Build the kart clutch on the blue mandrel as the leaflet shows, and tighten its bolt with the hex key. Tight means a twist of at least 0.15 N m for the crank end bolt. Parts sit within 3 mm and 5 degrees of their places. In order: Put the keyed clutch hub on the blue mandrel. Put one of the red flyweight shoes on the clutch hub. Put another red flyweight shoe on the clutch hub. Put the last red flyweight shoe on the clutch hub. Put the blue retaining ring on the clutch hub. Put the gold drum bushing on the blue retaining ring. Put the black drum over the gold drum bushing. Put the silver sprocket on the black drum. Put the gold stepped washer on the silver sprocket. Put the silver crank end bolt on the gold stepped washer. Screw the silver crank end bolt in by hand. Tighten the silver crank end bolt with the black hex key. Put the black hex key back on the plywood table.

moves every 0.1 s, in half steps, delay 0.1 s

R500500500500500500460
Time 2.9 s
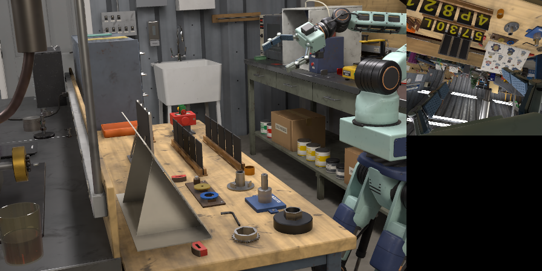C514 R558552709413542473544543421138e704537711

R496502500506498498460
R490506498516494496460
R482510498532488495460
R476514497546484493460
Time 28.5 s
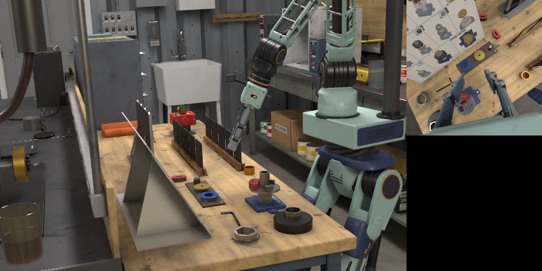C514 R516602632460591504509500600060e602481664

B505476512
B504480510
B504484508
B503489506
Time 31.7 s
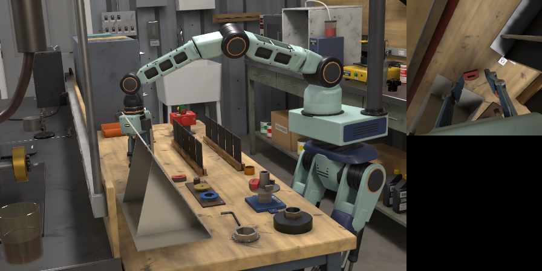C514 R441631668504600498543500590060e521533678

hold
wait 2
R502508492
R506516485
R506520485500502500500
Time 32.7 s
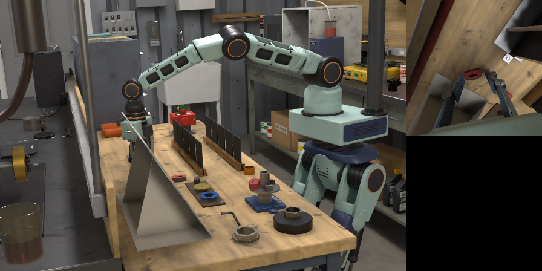C514 R442636665503600498544500590060e521534676

R500518502
hold
hold
R500500500500500500477
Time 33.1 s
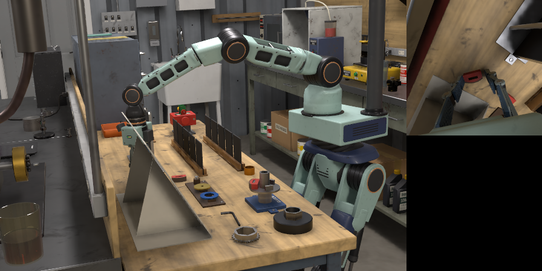C514 R442640665503600498544500590060e520536676

hold
hold
hold
hold
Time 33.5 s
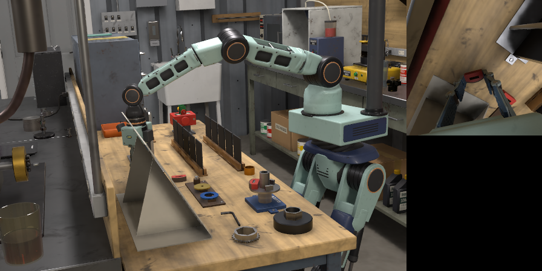C514 R442640665503600498544500590048e520536676

hold
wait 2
R501480504
R506460510500496500500
R527442516500488500500
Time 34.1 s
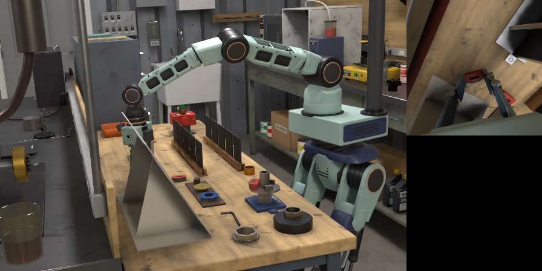C514 R442639665503600498544500590048e520535676

R551436520500478500500
R566432517500472500500
R578436510502468498500
R585452489503466497500
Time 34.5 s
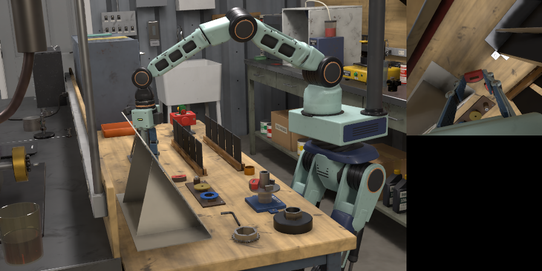C514 R449627669502600498533501594048e529517678

R587466469501468496500
R586478454500470498500e559450483
R585486443500472498500
R586490440500472498500
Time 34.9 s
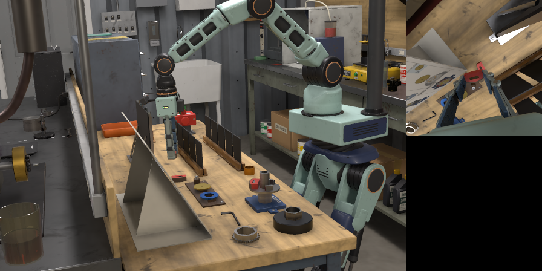C514 R470617664503600499506500600048e543502676

R585490441500472498500
R585488443500474498500
R585488441500474498500
R585488441500472500500
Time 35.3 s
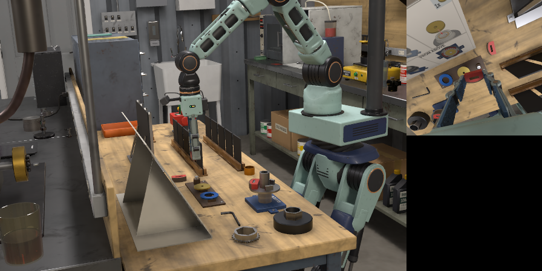C514 R489615652503600500485500599048e555494674

R583488443500474500500
R585488441500474498500
R585490441500472498500
R585490443500472498500
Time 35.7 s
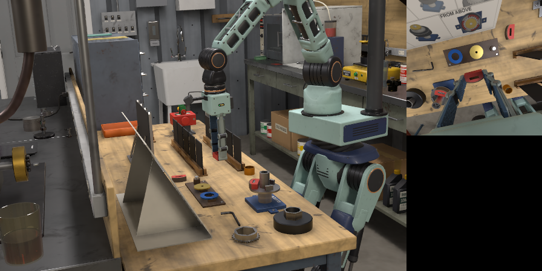C514 R508612639503600501466500594048e566489673

R583488443500474498500
R585488441500474498500
R585490443498474500500
R582498445498472500500
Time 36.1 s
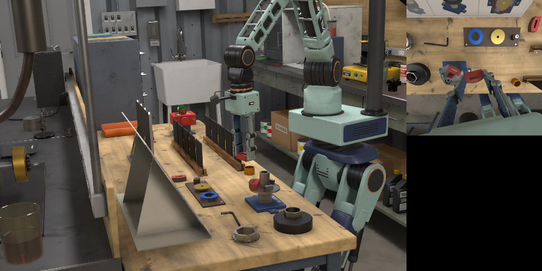C514 R527610626503600502447499585048e575486673

R576508447500472498500
R549534466500478498500
R520554486498486500500
R505550497498492500500
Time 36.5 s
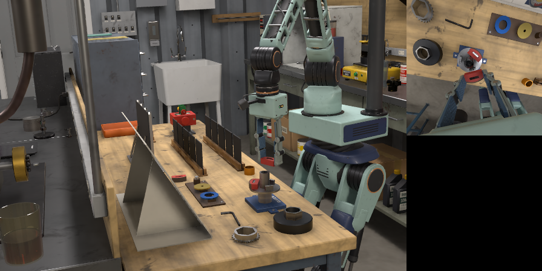C514 R542613616502600503431499572048e579486669

R500530500500496500500
R500512500500498500500
hold
hold
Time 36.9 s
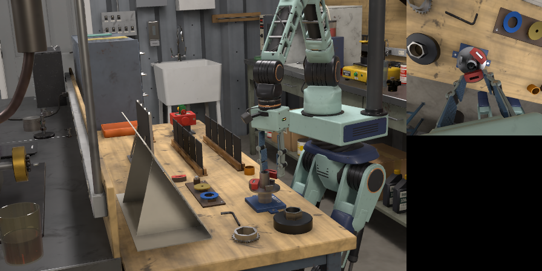C514 R543621616502600503428500569048e577489665

hold
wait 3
R496504499500498500500
R492508498500496500500
R494510499
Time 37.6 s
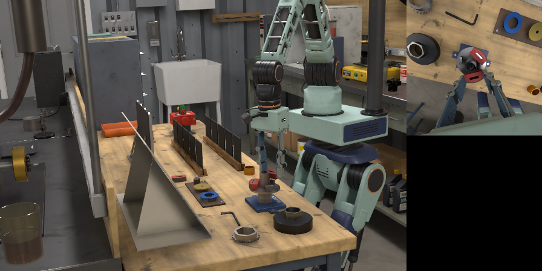C514 R543621616502600503427500569048e576489665

R498510500498498500500
R500510500
R500510500500500500500
hold
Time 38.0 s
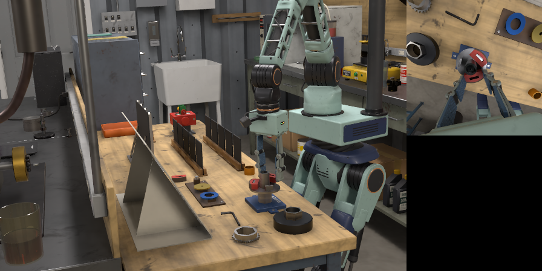C514 R542624615503600502426501568048e575490664

hold
hold
R500506500
R500512500
R500512500
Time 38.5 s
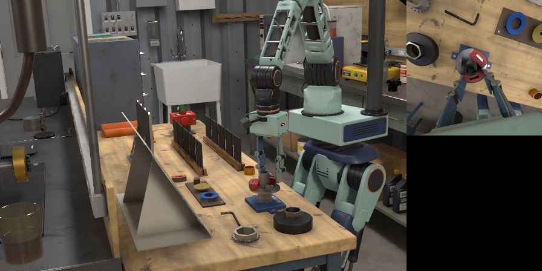C514 R542624615502600502427500568048e575491663

R500508500500500500512
R500504500
hold
hold
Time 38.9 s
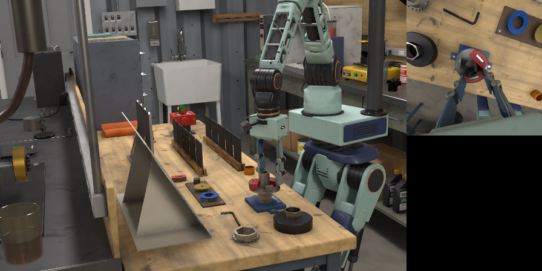C514 R542626615502600502427500568048e574492662

hold
R500502500
hold
hold
R500478500
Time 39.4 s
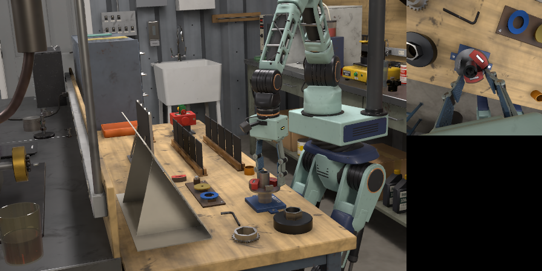C514 R542627615502600502427500568060e574492662

R500454500
R495428505500498500500
R485420513500494500512
R457450535500486500500
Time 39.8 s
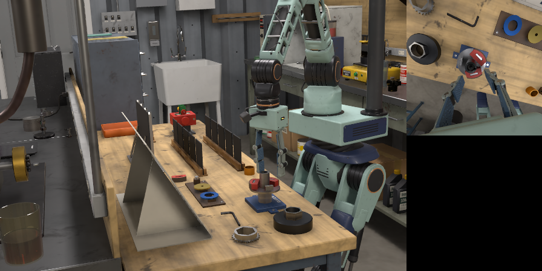C514 R542620615502600502426500568060e577488667

R431490558500476500500e483494523
R415508569500470500500
R417510569498468502500
R414512571498468502500
